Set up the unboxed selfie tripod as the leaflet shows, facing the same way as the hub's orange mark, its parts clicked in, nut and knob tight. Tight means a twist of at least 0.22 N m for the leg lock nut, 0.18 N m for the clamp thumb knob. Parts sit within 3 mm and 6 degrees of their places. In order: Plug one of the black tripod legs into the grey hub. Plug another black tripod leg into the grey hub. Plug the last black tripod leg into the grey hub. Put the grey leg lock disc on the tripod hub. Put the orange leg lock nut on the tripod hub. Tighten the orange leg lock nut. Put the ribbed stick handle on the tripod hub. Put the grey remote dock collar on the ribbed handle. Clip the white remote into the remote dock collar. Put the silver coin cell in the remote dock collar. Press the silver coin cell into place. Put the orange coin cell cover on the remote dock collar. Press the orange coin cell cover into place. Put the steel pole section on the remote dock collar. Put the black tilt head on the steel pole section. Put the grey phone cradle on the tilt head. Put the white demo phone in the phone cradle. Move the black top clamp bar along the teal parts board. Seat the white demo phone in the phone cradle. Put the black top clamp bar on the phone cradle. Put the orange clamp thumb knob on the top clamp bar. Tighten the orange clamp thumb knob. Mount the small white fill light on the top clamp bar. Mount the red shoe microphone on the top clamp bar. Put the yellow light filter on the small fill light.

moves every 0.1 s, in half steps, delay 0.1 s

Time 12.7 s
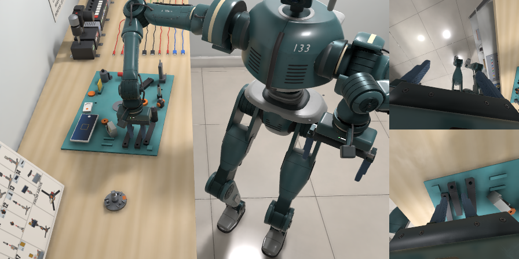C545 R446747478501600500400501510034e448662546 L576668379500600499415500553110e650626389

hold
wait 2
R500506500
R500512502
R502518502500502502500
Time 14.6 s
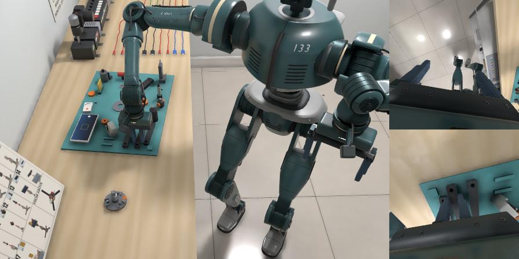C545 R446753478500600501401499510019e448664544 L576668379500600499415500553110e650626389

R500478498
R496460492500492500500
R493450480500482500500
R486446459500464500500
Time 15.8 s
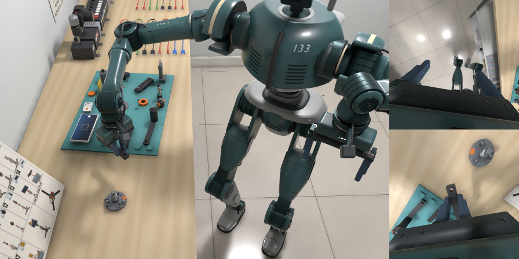C545 R435733445501600501437501423019e443670521 L576668379500600499415501553110e650626389

R472512417498424500500
R472520417498426500500
R474528417498426502500
R474538421498430502500
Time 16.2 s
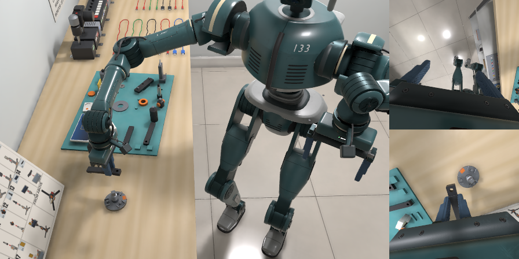C545 R430737427501600500487501401019e444673502 L576668379500600499415501553110e650626389

R475544427500436502500
R481548443500450502500
R488548463498466502500
R493548484498482504500
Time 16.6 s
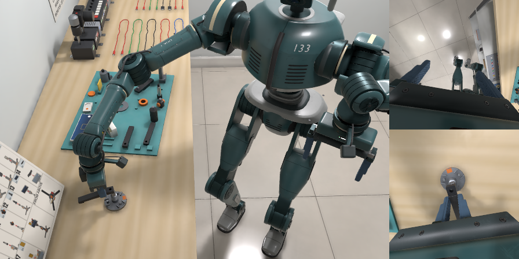C545 R425744413502600501529500404019e451676483 L576668379500600499415500553110e650626389

R496544494
R500536500
hold
R502530502500502502500
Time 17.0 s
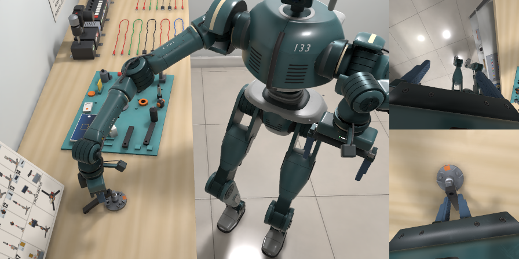C545 R424747412501600500534500406019e454677478 L576668379500600499415500553110e650626389

hold
hold
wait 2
R502524502498502504500
R500518502498502508500
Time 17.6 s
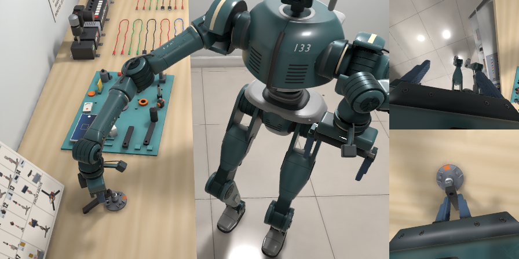C545 R424747412500600500534500406019e454677478 L576668379500600499415500553110e650626389

R496514502493502522500
R492508502488502536500
R492512502484500543500
R492508500482500547500
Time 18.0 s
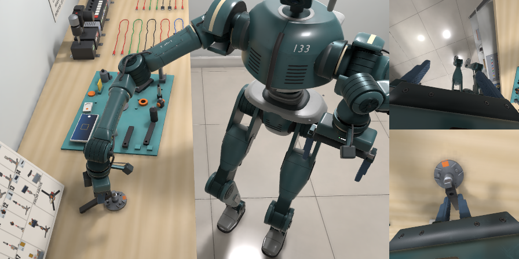C545 R423748411482598494533501406019e451678484 L576668379500600499415501553110e650626389

R496516500484500535500
R498524500491500522500
R496524500495500512500
R498518498
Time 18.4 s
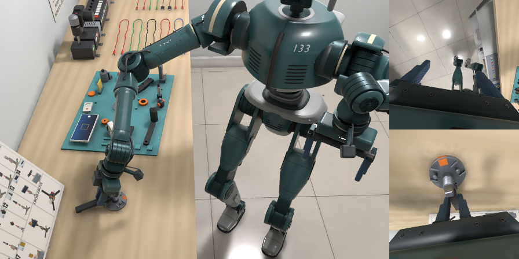C545 R422752411460590486534500406019e449679490 L576668379500600499415501553110e650626389

R500512500
hold
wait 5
R502518502
R502522504
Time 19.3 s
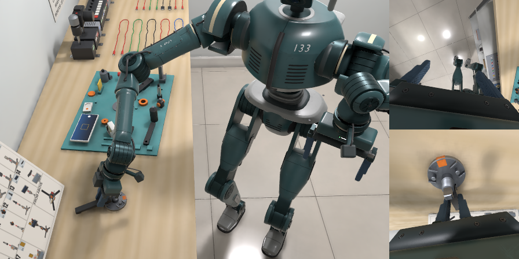C545 R422752411458590485534500406019e450680490 L576668379500600499415500553110e650626389

hold
hold
R500522506
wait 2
R500514506
R500506506
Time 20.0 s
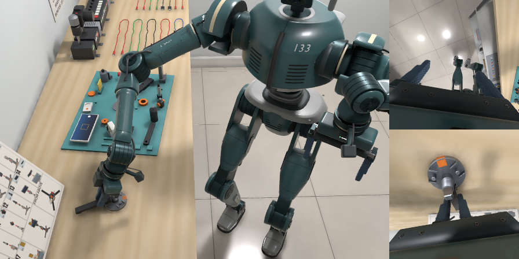C545 R422752411458589484534499406019e449680490 L576668379500600499415500553110e650626389

R500500504
R500494504
hold
hold
